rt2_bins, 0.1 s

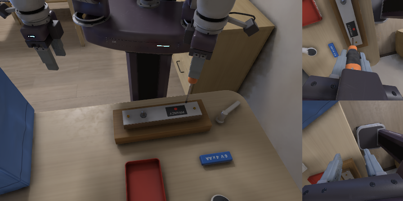R 277 -237 247, -1 0 -100, -100 -3 1, 52. L 301 162 272, 0 -1 -100, -97 24 0, 30. Base. Camera 694 69 621, -62 -4 -79, -9 100 2

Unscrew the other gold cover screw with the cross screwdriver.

0 128 128 128 128 128 128 114 125 134 125 128 128 95 199 128 128 128
